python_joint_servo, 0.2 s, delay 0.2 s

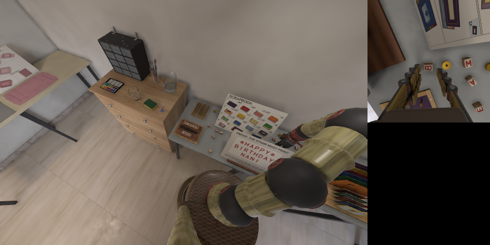R joints 49 28 37 81 0 34 -102, 422 -446 68, -1 1 -100, 81 -59 -1, 38. Torso joints 285. Base. Camera 43 191 961, 50 6 -86, 12 -99 0
arm.servo_j([0.850, 0.492, 0.649, 1.408, 0.000, 0.602, -1.787])
arm.gripper.move(0.038)
torso.move(0.285)
base.move(0.000, 0.000, 0.000)

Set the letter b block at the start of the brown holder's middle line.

arm.servo_j([0.852, 0.503, 0.656, 1.403, -0.003, 0.579, -1.780])
